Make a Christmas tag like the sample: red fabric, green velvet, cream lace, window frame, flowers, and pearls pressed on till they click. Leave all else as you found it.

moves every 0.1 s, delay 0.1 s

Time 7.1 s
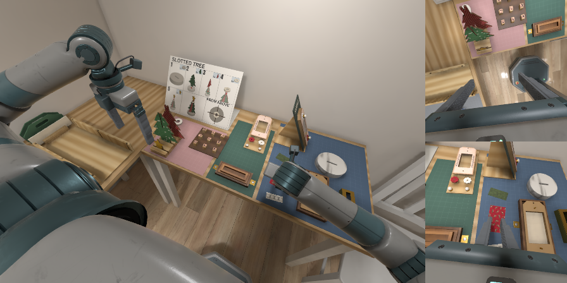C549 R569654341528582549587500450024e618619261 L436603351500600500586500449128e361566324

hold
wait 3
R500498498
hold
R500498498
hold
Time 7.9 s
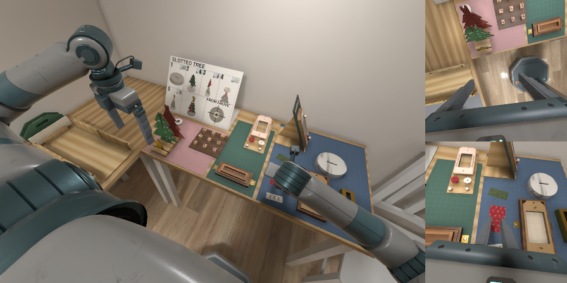C549 R570654341528583549586500450024e618619261 L436604351500600500586500450128e361566324

hold
R502503502e502496502
R505508505e505493503
R508513509500501500500e508488505
R510516511e510485506
R509515510e509485506
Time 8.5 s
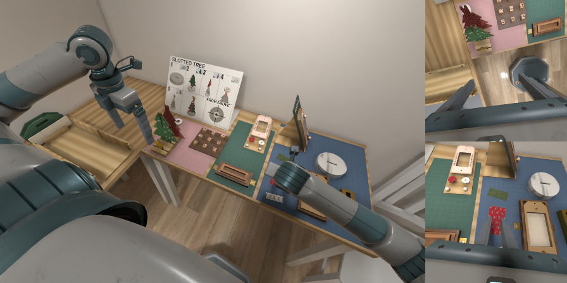C549 R571658344529583549586500449024e620617262 L436604351500600500586500450128e361566324

R508512508e507488505
R505507504e504493503
hold
hold
hold
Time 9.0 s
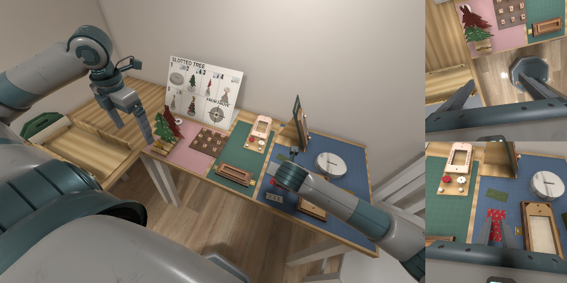C549 R574662347528583549586500449024e623612263 L436604351500600500586500449128e361566324

hold
R500501499e500497502
R500503499e502495503
R500505499e503492505
R500505499e503493505
R500504499e501495504
R500505499500500500500
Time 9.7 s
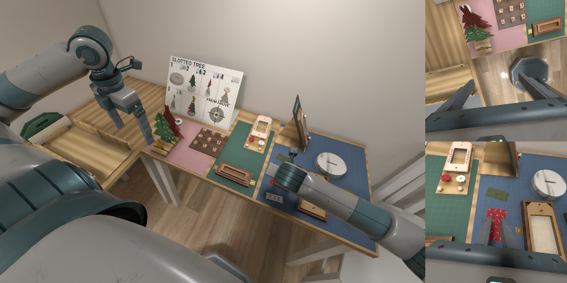C549 R574664347529583549586500449024e623610265 L436604351500600500586500449128e361566324

R501505499
R500499499
hold
hold
hold
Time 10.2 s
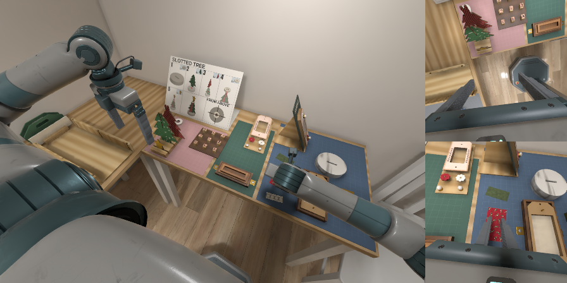C549 R574664347529582549586500449024e624610265 L436604351500600500586500449128e361566325

hold
hold
R501500498
R501501498500500500490
R500501498500500500490
R500501499500500500490
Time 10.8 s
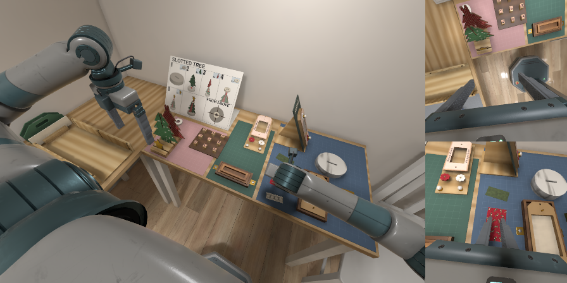C549 R574664347529583549586500449014e624610265 L436604351500600500586500450128e361566324

R500501499500500500493
R500501499500500500493
hold
R500501499500500500495
hold
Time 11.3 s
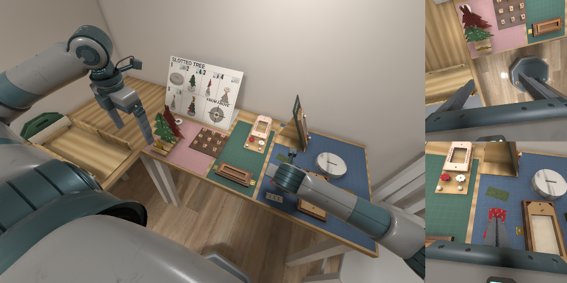C549 R574664347529582549586500449002e624610265 L436604351500600500586500449128e361566325

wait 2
R501497498
R501492498
R501483499e505486508
R501476498e509476513
R506466494e514471510
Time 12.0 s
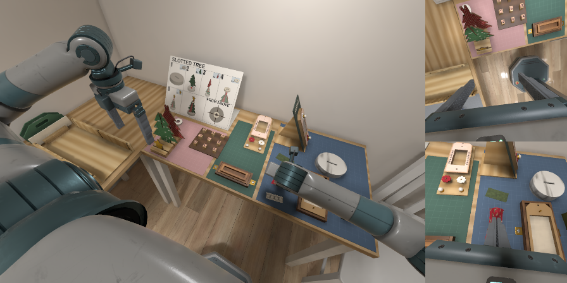C549 R574661347529582549586500449002e624609265 L436604351500600500586500450128e361566324

R514462488e520473500
R528465479500499500500e529476482
R540476470500498500500e537479465
R548486463500498500500
R549492462500498500500
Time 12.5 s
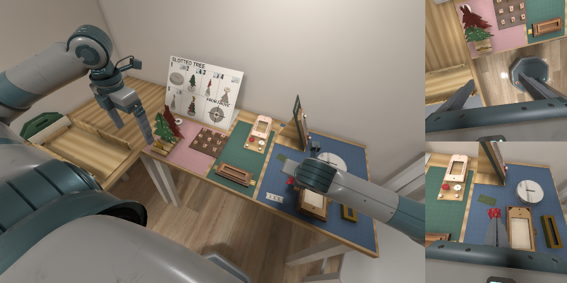C549 R584648339528582550587500450002e635597262 L436604351500600500586500450128e361566324

R543499466500498500500
R534505474
R520513484
R510516492
R503513497
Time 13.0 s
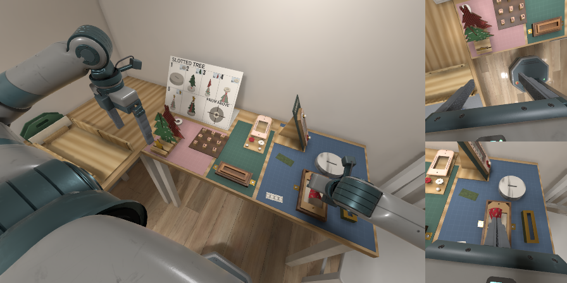C549 R599649328527582550588500452002e647593241 L436604351500600500586500450128e361567325

hold
R500501499
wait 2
R500499499500499500500
R501502498
R503508497500500500500e501499498
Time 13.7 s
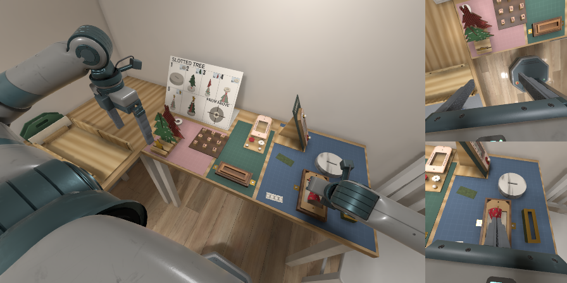C549 R600652327527582550588500452002e647595240 L436604351500600500586500450128e361566324

R504513496
R503517497
R502516498
R501514499
R500510499
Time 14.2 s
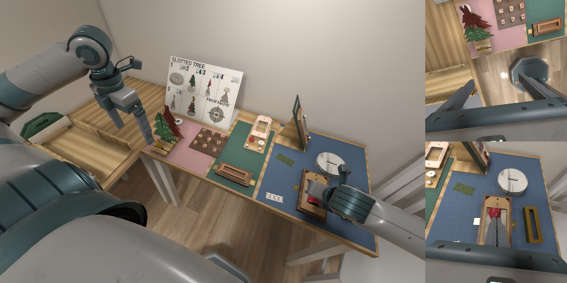C549 R601658327527582550588500452002e647596238 L436604351500600500586500450128e361566325

R500508499
R500506499
hold
hold
hold
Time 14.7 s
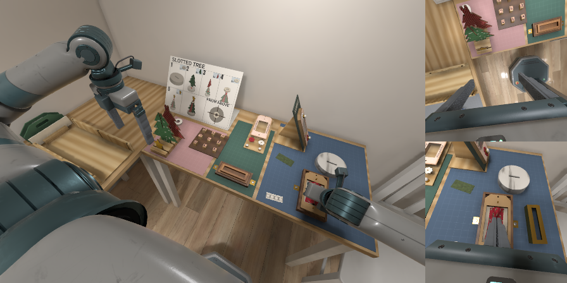C549 R601661327527582550588500452002e646598238 L436604351500600500586500450128e361566325

R501500499500500500500
hold
hold
hold
R500499499
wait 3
R500499499500500500525
R501500498
R501502498
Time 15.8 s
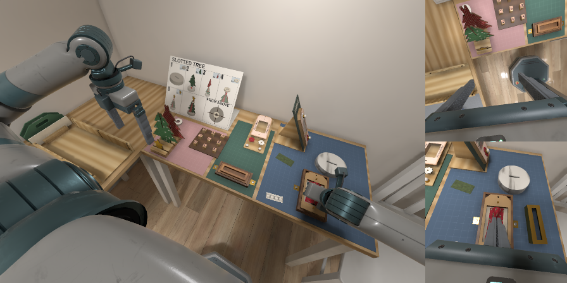C549 R601661327527582550588500452006e646598238 L436604351500600500586500450128e361566324

R501503498
hold
hold
hold
R501502498499500501500
hold
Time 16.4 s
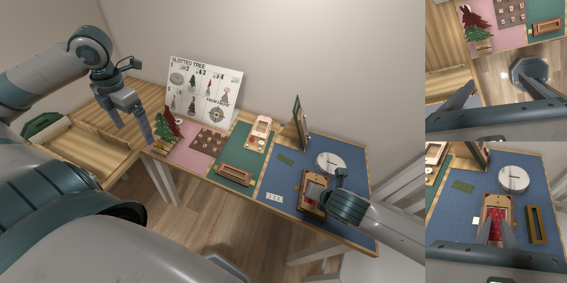C549 R601661327527582551588500452027e646598237 L436604351500600500586500450128e361566325

R500499498
R500495498
R500488499
R500479501
R498474507500496500500
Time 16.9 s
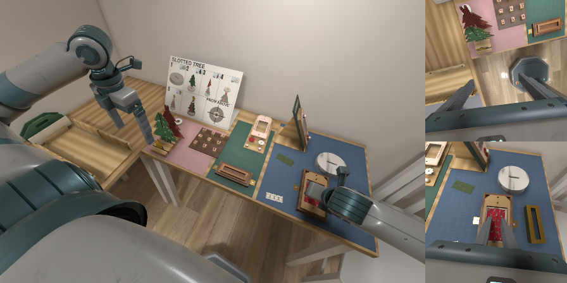C549 R601659327527583550588500452027e647597237 L436604351500600500586500450128e361566324

R496472514500491500500
R494477520501483500500e508477505
R493483524501476500500
R491490526501471500500
R490495529501469501500
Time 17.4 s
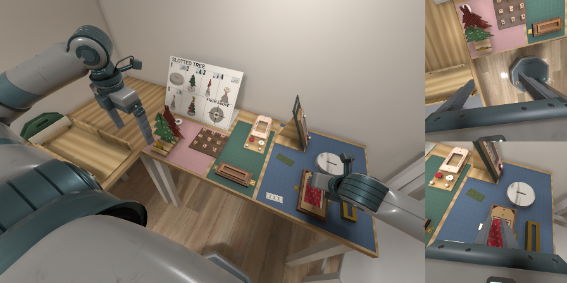C549 R598649335515582555596500473027e649590240 L436604351500600500586500450128e361566324

R489498530501468501500
R489498531501468501497e504479510
R489499530501468501500e503477514
R490499528501468501500e501477517
R490500528501468501500e497479523
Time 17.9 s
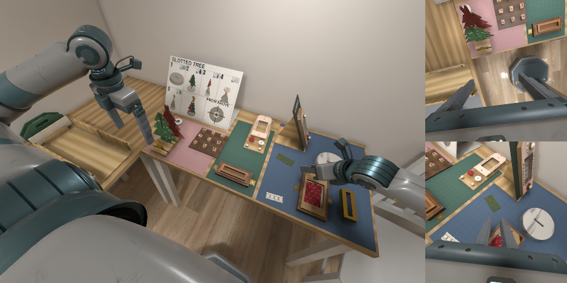C549 R593648348487582556598501521024e652580242 L436603351500600500586500450128e361566324

R490500530501469500500e493482529
R489501532502469500500e488488534
R490502531502470500500
R491504526502472501500
R492508520501477501500
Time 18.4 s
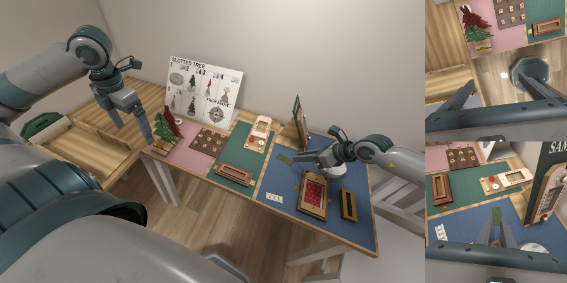C549 R589650362463581545577500563024e648574255 L436604351500600500586500450128e361567324

R494513512501484500500
R497517506
R499516501
hold
hold
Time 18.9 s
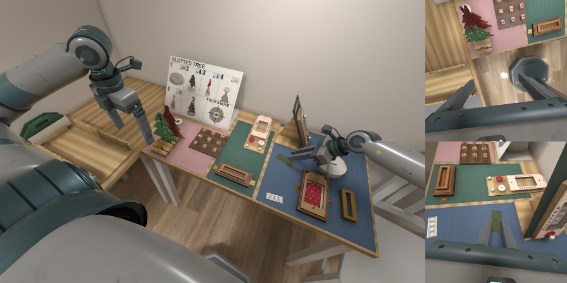C549 R587656367455581538564500576024e642580262 L436604351500600500586500449128e361567324

R500500499500500500500
hold
hold
hold
R496506502
R493512505
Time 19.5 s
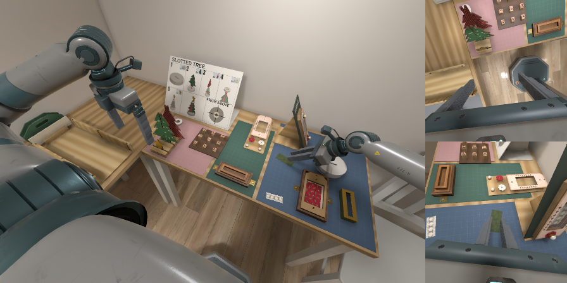C549 R587657367455581538564500576024e642580263 L436604351500600500586500450128e361567324

R491517507500501500500
R492516506
R495513504
R498510501
R500506499
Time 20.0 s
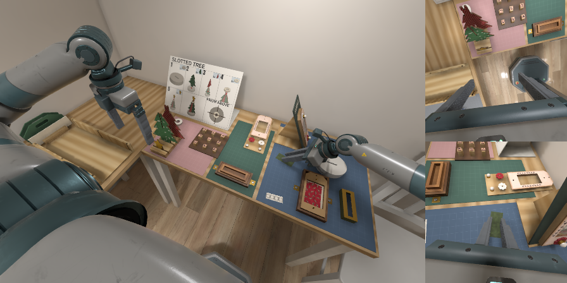C549 R584664370455581538565500576024e638584266 L436604351500600500586500450128e361567324

hold
hold
hold
R500502498500500500490
R501502498500500500490
R501502498500500500490
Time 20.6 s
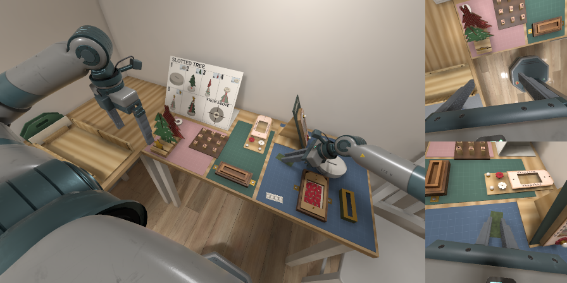C549 R584664370455581538565500576020e638585266 L436604351500600500586500449128e361567324

R501502498500500500493
R500502498500500500495
hold
hold
hold
hold
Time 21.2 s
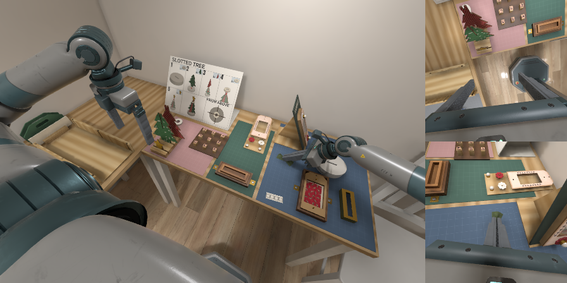C549 R584664370455580539565500576002e638585266 L436604351500600500586500450128e361566324

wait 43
R500497498
R500492498
R501484499
R501476498
R502468492500502500500
R504463486500505500500
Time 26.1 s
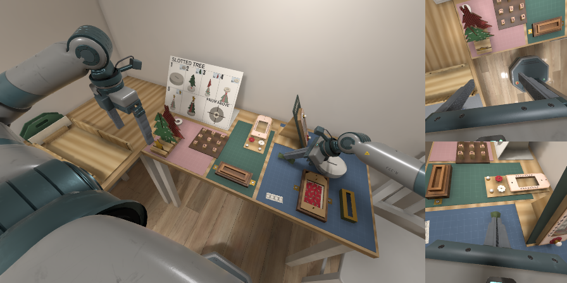C549 R584659370455581539565500576002e639582265 L436604351500600500586500450128e361567324

R507469480500513500500
R510479476499522500500
R511490471499528500500e518496469
R512494468500530500500e516507465
R513498464500531501500
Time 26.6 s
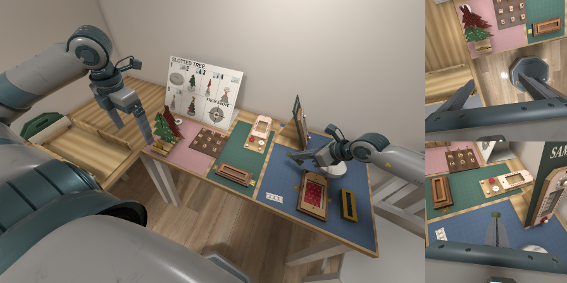C549 R588648360468581549583500555002e648573256 L436604351500600500586500450128e361567324

R515498463501531501500
R515499462500532501500
R515499463500532500500
R515499463500532500500
R516499462500531500500e499518483
